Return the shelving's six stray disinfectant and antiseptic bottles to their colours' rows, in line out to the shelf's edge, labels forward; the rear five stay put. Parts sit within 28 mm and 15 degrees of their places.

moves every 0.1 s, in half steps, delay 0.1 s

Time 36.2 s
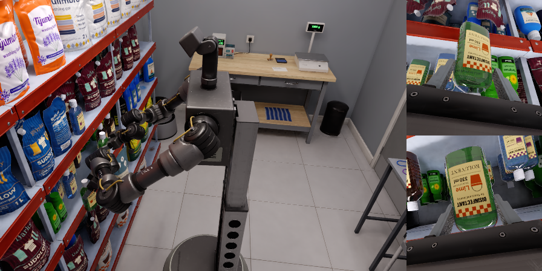C534 R378735558415551511487500401071e441713617 L373760504444583499486490401072e427701442

R497582474499498496500e422404462
R497584474499498496500e433412453
R496578478e457440454
R497560482501498496500e477470464
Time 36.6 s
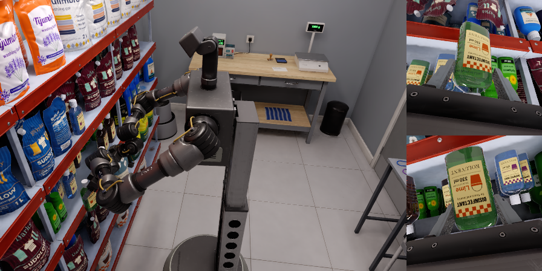C534 R377755551416553509489500401071e422690607 L374760503444583499486490401072e427701442

R502538488e492492479
R504516493e497500491 L502496501
R504504499
hold
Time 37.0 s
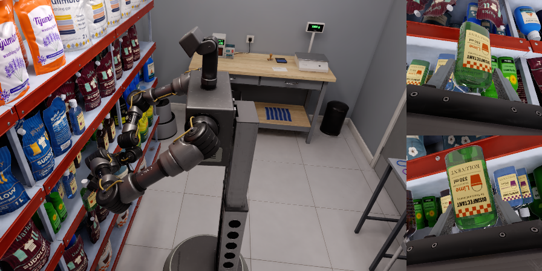C534 R376762549417555509489500401071e421689604 L374760503444583499486490401072e427701442

hold
R477498501e494486500
R451498504e487474500
R431498507e485470500
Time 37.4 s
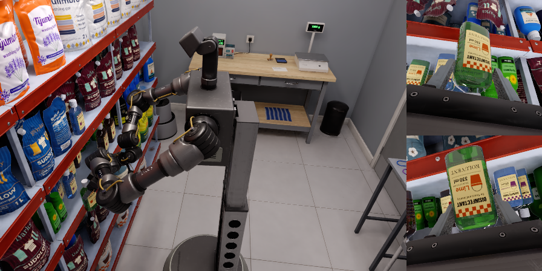C534 R373762549417555509489500401070e420687603 L374759503444583499486490401072e427701442

R424500509e490478499
R421498508e490480491
R421498508
R422498508
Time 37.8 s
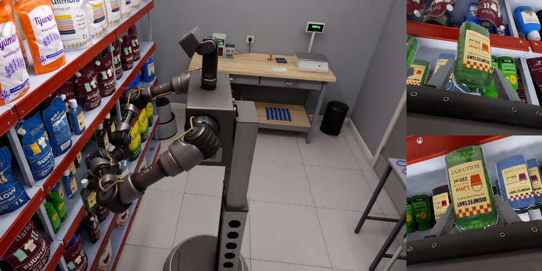C534 R357763551417555509489500401071e418683601 L373760503444583499486490401072e427701442

R422498508
R431500509e496492472
R446502507e498498472
R465508504e502504480
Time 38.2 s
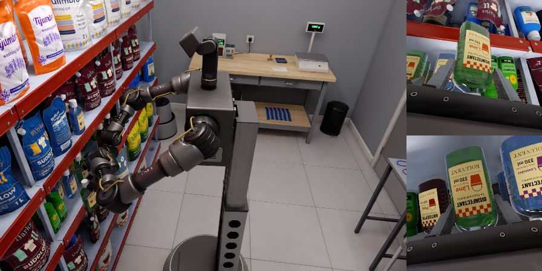C534 R343764553417555509489500401071e418682597 L373760503444583499486490401072e427701442

R485514502498498499513e502510486
R496510499
R500502500
hold
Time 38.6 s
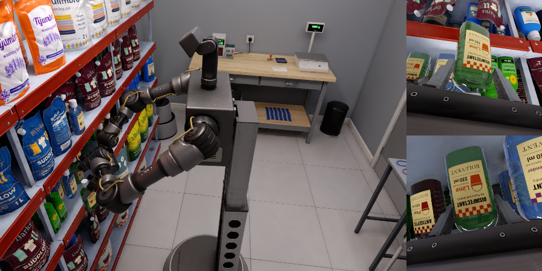C534 R337766553417555508490499400082e418683593 L374760503444583499486490401072e427701442

hold
hold
hold
hold
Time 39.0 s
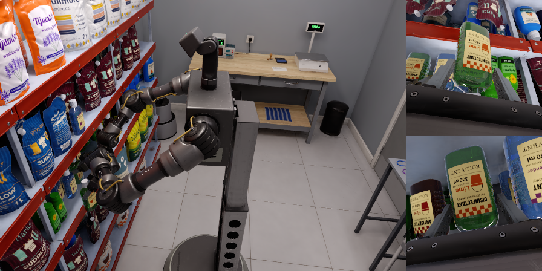C534 R337766553417555508490499400084e418683593 L374760503444583499486490401072e427701442

R502500501
hold
hold
hold
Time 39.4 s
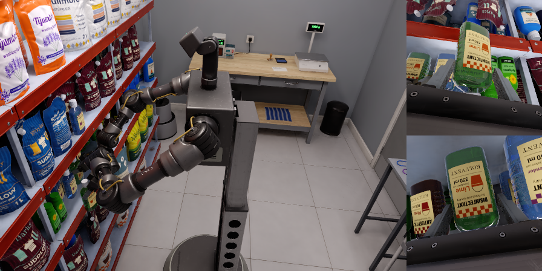C534 R337766553417555508490499400084e418683593 L374760503444583499486490401072e427701442

R526494497e503506524
R552486495e504504543
R566482497e503500540
R563482498
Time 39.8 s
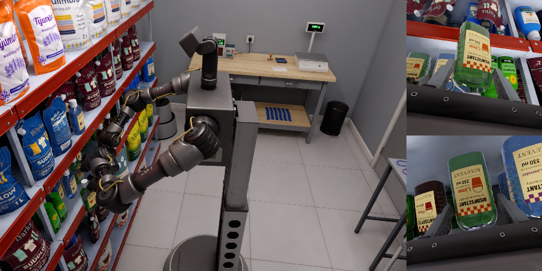C534 R344765552417555508490500400084e418683600 L373760503444583499486490401072e427701442

R555484512
R545486532500498500526 L501498504
R540486562e501470567 L503498526500496500500
R541484585500496500500 L506498556500492500500
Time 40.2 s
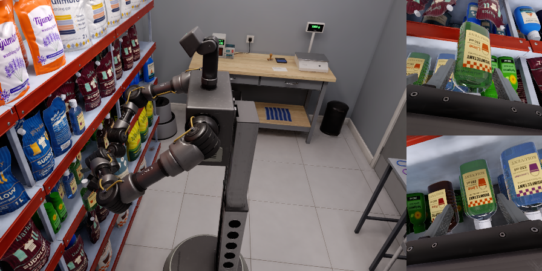C534 R354762555417555507491499400084e419682607 L374760503444583499486490401072e427701442

R542484598501494498500e514458594 L512498587500486500500
R541484606501494498500e524460601 L513496604499484502500
R542486604501494498500e533466600 L515496611499482502500
R542484602501494498500e543472601 L515498611500482500500e517506630
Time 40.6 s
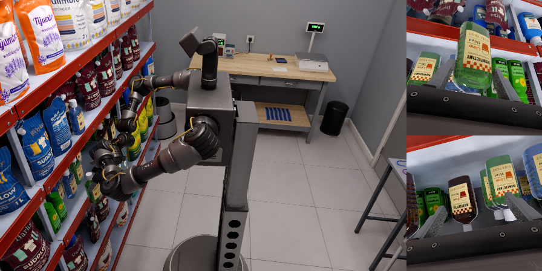C534 R363758574417556505494500400110e421674626 L375760519444583494495490401072e426703461

R542484598501494498500e555482602 L513498602500484500500e528512615
R541482600500494500500e569492606 L514498594500486500500e532510595
R542484598500494500500e584502604 L512496572499488502500e521498569
R542484598500494500500e597508602 L508496550501492502500
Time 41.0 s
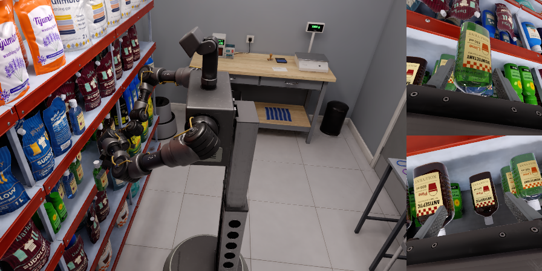C534 R371755595418557501499500400110e433669647 L377760540446583487507489401072e431704486

R540484596500494500500e607510597 L503496524
R535484586500494500500e605508581 L500498506
R528488567e587504559 L501498498500500500500
R518492543500496500500e552496534
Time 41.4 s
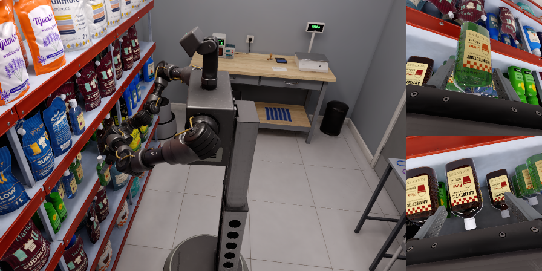C534 R380752615418558498503500400110e454671667 L378760547445582485511490401072e432702492

R510496522e525494516
Re507498504
hold
hold
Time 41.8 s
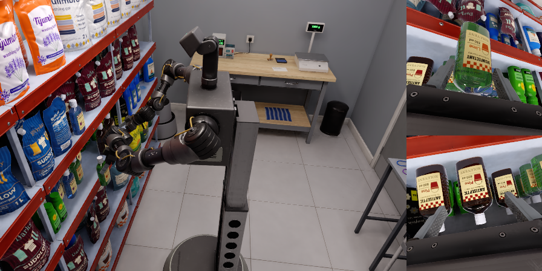C534 R382751621418558496505500400110e461670672 L378760547446583485511490401072e432702492

hold
hold
hold
R500498500
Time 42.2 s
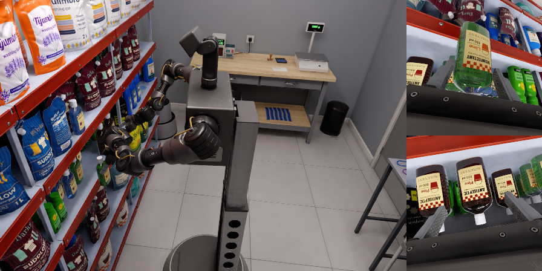C534 R382751621418558496504500400110e461670672 L378760547446583485511490401072e432702492

hold
hold
hold
R501498498 L500496500
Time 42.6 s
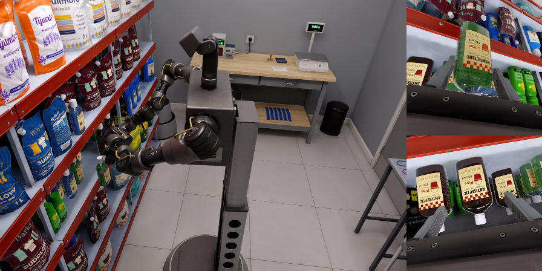C534 R382751621418558496504500400110e461670672 L378760547446583485511490401072e432702492

Re501504502 Le501510504
R501496498e505508506 Le502522507
Re510510509 Le506532508
R500496500e510512509 Le507534512
